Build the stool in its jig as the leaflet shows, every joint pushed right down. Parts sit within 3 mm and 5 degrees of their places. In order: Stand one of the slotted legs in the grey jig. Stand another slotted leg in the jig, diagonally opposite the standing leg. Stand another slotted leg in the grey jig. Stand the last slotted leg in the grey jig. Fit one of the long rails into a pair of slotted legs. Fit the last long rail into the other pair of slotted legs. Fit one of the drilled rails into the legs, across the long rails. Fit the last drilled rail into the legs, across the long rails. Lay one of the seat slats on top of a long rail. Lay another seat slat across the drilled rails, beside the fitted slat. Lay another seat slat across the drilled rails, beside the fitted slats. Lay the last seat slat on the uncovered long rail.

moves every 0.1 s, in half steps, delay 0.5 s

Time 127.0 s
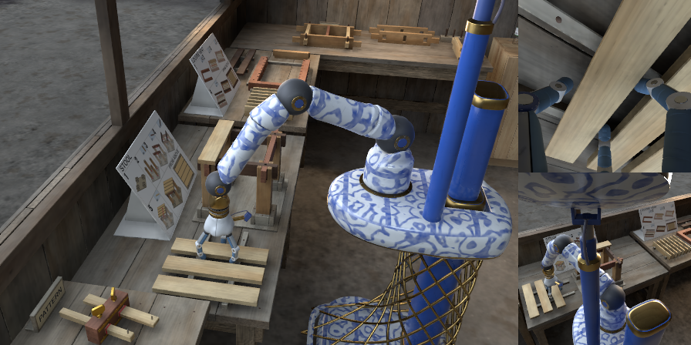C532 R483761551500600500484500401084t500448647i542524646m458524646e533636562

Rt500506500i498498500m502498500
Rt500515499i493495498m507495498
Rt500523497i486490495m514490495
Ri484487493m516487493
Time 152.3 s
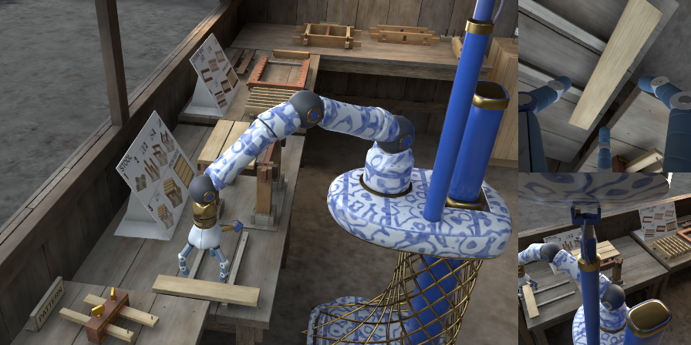C532 R476742511501600501481501402098t500443647i549528646m450529647e539637544

hold
hold
R499510503t500501500i498499500m502499500
R499522503t500503500i494497500m505497500
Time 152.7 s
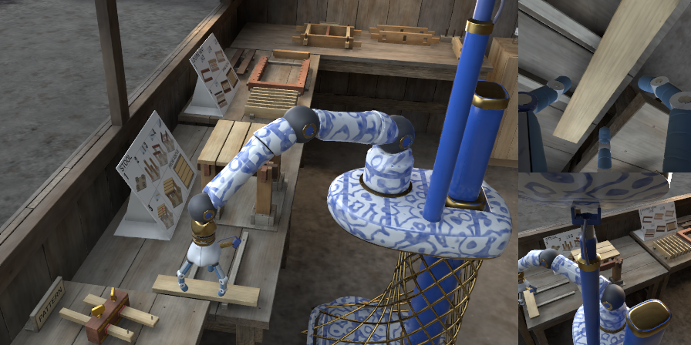C532 R476751509500600500484500401098t500443647i549528646m450529647e536646541

R499532503t500501500i499500500m502499500
R498536501t500504500i494497500m505497500
R498532501t500501500i499499500m502499500
R500524500i496498500m504498500
R501512502t500509499i488493499m512493499
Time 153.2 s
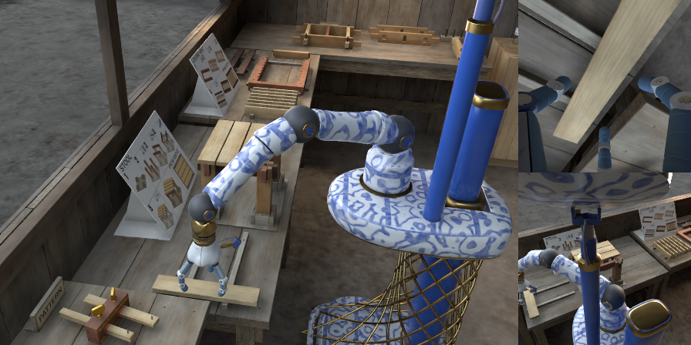C532 R476752509500600500484500401098t500443647i549528646m451529647e536646541

R500502500t500501500i499499500m501499500
Rt500501500i503502500m497502500
Rt500500501i501500500m502499500
Rt500501500i500500501m509495500
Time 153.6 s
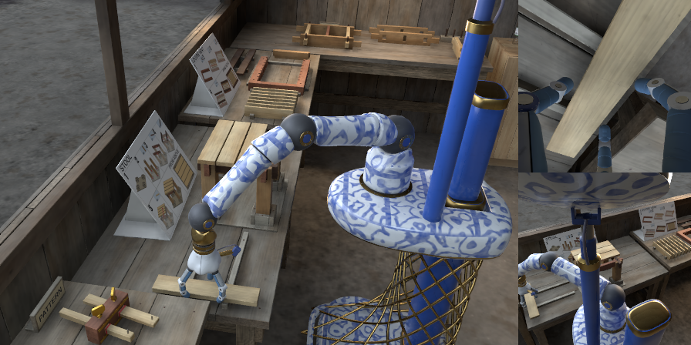C532 R475759509500600500484500401088t500447647i544526646m455526647e535652541

Rt500500499i500500501m510494500
Rt500500499i501500500m510494500
Rt500508500i491495499m505496499
Rt500516498i482490496m510493496
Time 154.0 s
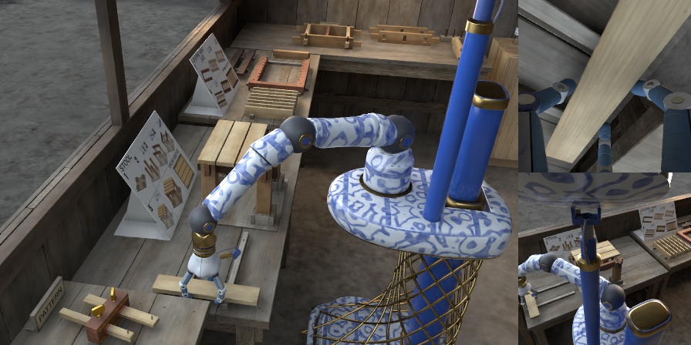C532 R475761509500600500484500401081t500449647i541524646m459524646e535653541

Rt500522496i476486493m516489493
Rt500520496i484488495m515487494
Rt500525495i489486496m515484494
Rt500523496i494486498m510483496
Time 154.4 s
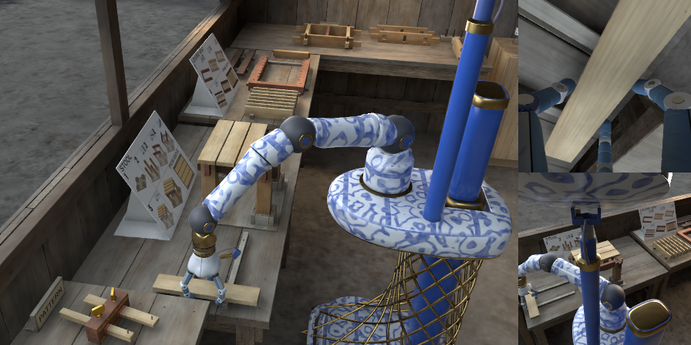C532 R475761509500600500484500401076t500449646i542524647m467520647e535653541

Ri495485498m508482496
R500496500
R500480500i487488495m513487494
R501458502
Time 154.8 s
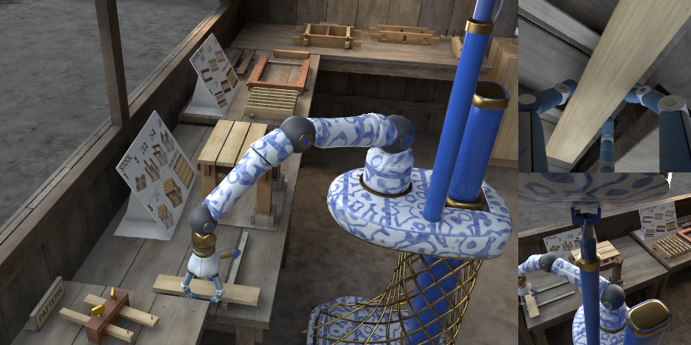C532 R475761509500600500484500401060t500452646i526521644m475520644e535653541

R501428502
R500404500i492488495m509485494
R500394500i494487495m507485495e523436507
R502392504e526438507
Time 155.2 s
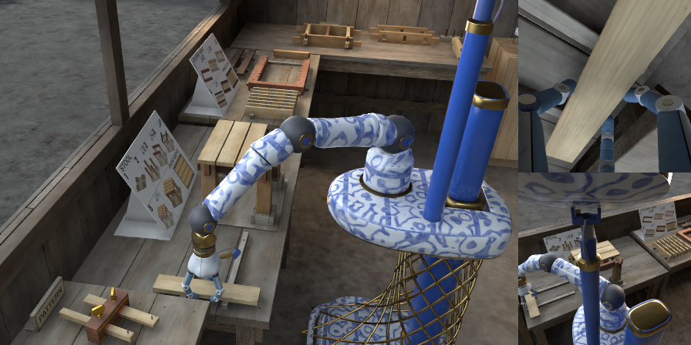C532 R475760509500600500484500401059t500451647i526519645m476519645e535653541

R503392514500504500500
R504396527500510500500i495487497m506484496
R508404545500516500500
R511414559501520502500
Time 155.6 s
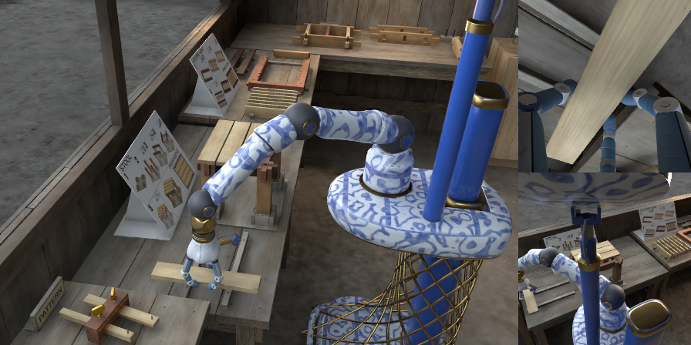C532 R475746509500600500484500401054t500452647i521520644m480520644e537642542

R513428574501526502500i496486496m505483495
R516442588501532502500
R518456596499534503500
R518466602499534503500
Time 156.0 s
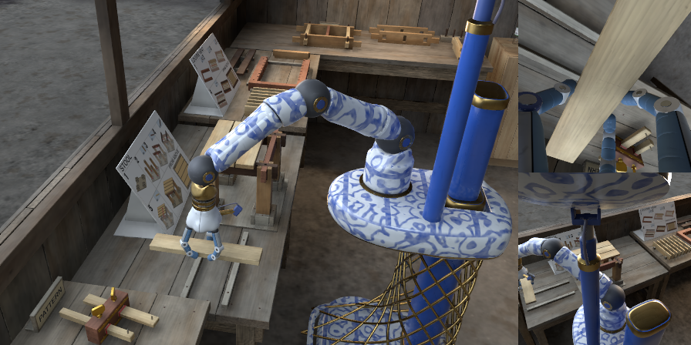C532 R476722513499600500480500402054t500452647i521520644m480520644e543628546

R519474604499536503500i497486497m504483496
R521478603499538503500
R525480601501536502500
R528482600499536503500
